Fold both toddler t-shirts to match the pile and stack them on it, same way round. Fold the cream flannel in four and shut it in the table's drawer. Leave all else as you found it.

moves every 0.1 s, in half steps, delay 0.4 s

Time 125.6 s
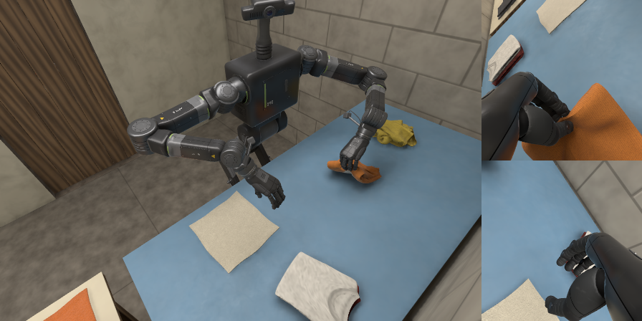C543 R509683395500600500593500463047t515516624i521578626m504578625r487578622l472580610e411627422 L594701450501600500577499564000t515463625i520448626m504449626r487453622l472451609e638654536

L508486506
hold
L502498502
hold
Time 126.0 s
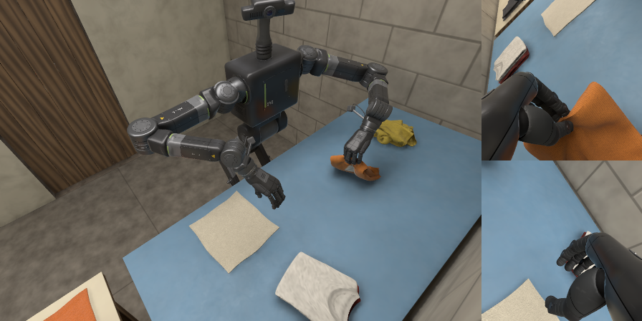C543 R509683396500600500593500463047t515516624i521578626m504578625r487578622l472580610e411627422 L597696452500600500576500565000t515463625i520448626m504449626r487453622l472451609e639651539

hold
L500500502498500500500
hold
L502498502
L506492504
L508488506500498502500
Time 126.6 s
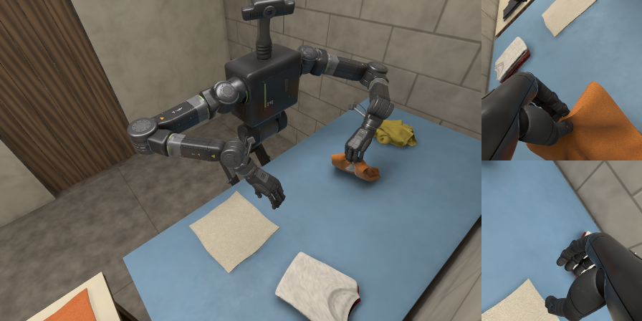C543 R509683396500600500593500463047t515516624i521578626m504578625r487578622l472580610e411627422 L597696452500600500576500564000t515463625i520448626m504449626r487453622l472451609e639651539

L510486508
L510484510498498502500
L512482510e504486514
L512480510
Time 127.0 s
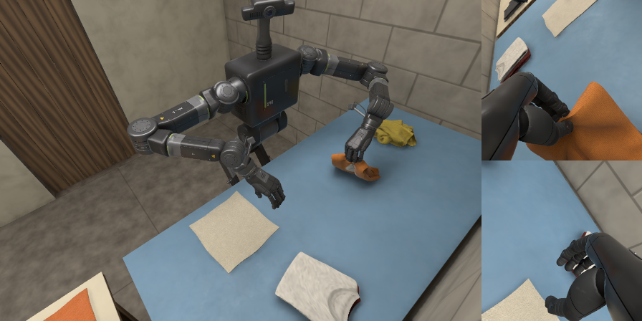C543 R509683395500600500593500463047t515516624i521578626m504578625r487578622l472580610e411627422 L598695452500600500576501565000t515463625i520448626m504449626r487453622l472451609e639650540

L512480510498500502500
L512480510498498502500
L514478508498498502500
L514476508498498502500
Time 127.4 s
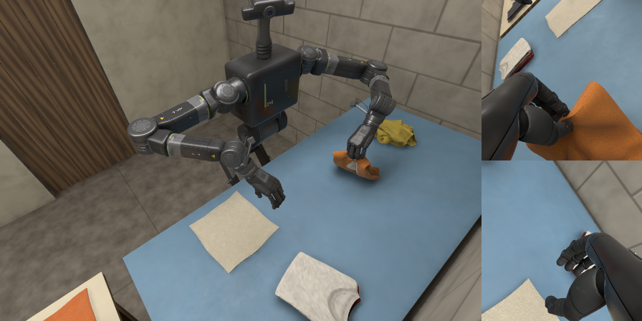C543 R509683396500600500593500463047t515516624i521578626m504578625r487578622l472580610e411627422 L600692454499600499576502565000t515463625i520448626m504449626r487453622l472451609e640648542

L514476508
L514476510498498502500
L514476508498498504500
L514476508
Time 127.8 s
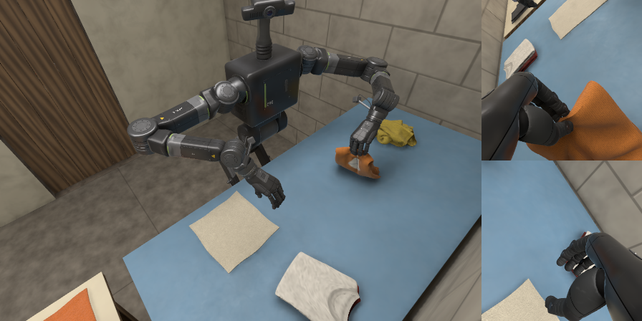C543 R509683396500600500593500463047t515516624i521578626m504578625r487578622l472580610e411627422 L602689455498600497575503566000t515463625i520448626m504449626r487453622l472451609e641647545

L512474506498498502500
L512472504498498502500
L510472502498498502500
L510474500498498502500
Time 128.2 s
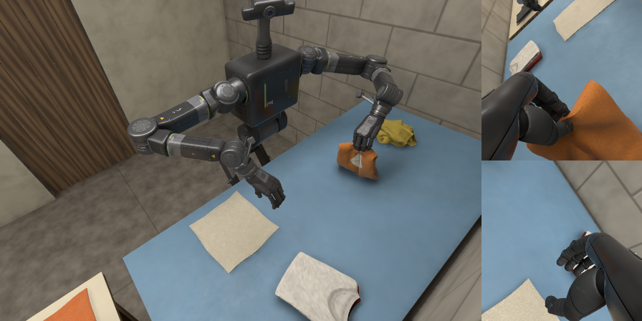C543 R509683396500600500593500463047t515516624i521578626m504578625r487578622l472580610e411627422 L605683457496600496574506567000t515463625i520448626m504449626r487453622l472451609e641645548

L508474500496496502500
L508472498496492504500
L506470496494484504500
L506470492494478504500
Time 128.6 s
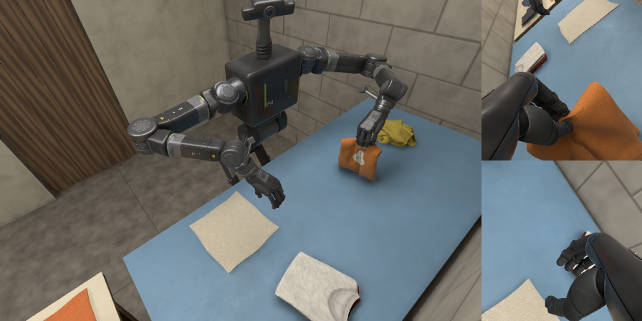C543 R509683396500600500593500463047t515516624i521578626m504578625r487578622l472580610e411627422 L607679457495600495573508568000t515463625i520448626m504449626r487453622l472451609e641644549

L508468488494474504500
L509468484494472504500
L509466480492472504500e502480510
L509466478492472504500e502484506
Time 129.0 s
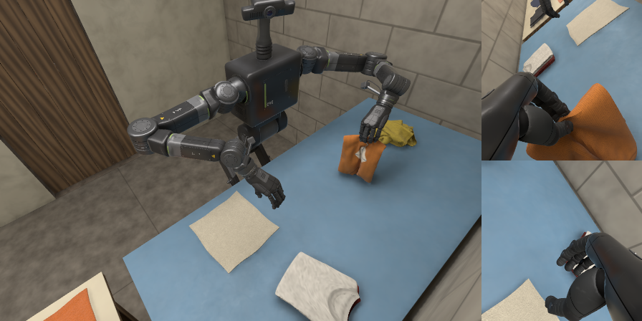C543 R509683396500600500593500463047t515516624i521578626m504578625r487578622l472580610e411627422 L608674456493599491567511573000t515463625i520448626m504449626r487453622l472451609e641642551

L511468476492472504500e502486504
L511472476492472504500e500494496
L511474474492472502500e502492496
L509476472492472504500
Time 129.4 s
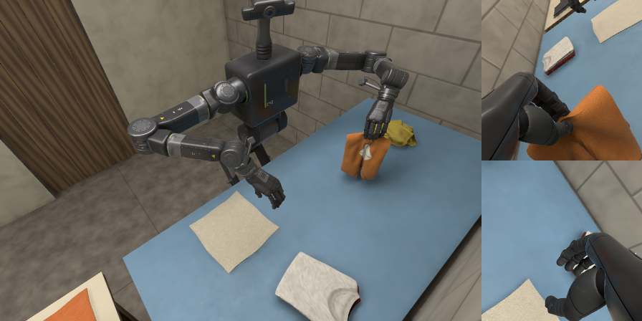C543 R509683396500600500593500463047t515516624i521578626m504578625r487578622l472580610e411627422 L609667452492599485552517583000t515463625i520448626m504449626r487453622l472451609e642639552

L509480472492472504500
L509484474492472504500
L507490474492472500500
L505494474494470498500
